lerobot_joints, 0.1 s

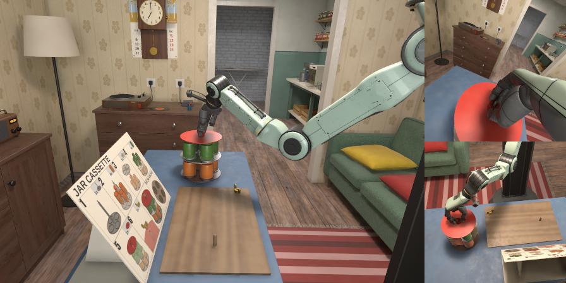R joints 32 38 85 -27 -91 58, 645 -446 208, 24 -4 -97, -7 -100 3, 20, tips 20 36 148, 31 74 150, 8 76 149, -14 52 67. Torso joints 664. Base. Camera 599 692 563, 0 -94 -33, -100 -1 2
{"j1.pos": 31.9, "j2.pos": 38.3, "j3.pos": 84.5, "j4.pos": -27.5, "j5.pos": -91.3, "j6.pos": 58.1, "grip.pos": 17, "thumb_x.pos": 19.6, "thumb_y.pos": 36.4, "thumb_z.pos": 148.1, "index_x.pos": 30.7, "index_y.pos": 74.0, "index_z.pos": 149.7, "middle_x.pos": 8.1, "middle_y.pos": 76.5, "middle_z.pos": 149.4, "ring_x.pos": -14.1, "ring_y.pos": 52.2, "ring_z.pos": 67.1, "t1.pos": 663.9, "forward.pos": 0.0, "left.pos": 0.0, "turn_left.pos": 0.0}

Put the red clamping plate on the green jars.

{"j1.pos": 31.9, "j2.pos": 38.3, "j3.pos": 84.5, "j4.pos": -27.5, "j5.pos": -91.3, "j6.pos": 58.1, "grip.pos": 5, "thumb_x.pos": 18.7, "thumb_y.pos": 36.5, "thumb_z.pos": 148.1, "index_x.pos": 30.7, "index_y.pos": 73.0, "index_z.pos": 149.7, "middle_x.pos": 8.1, "middle_y.pos": 75.5, "middle_z.pos": 149.4, "ring_x.pos": -14.2, "ring_y.pos": 52.3, "ring_z.pos": 67.1, "t1.pos": 663.9, "forward.pos": 0.1, "left.pos": 0.0, "turn_left.pos": 0.0}
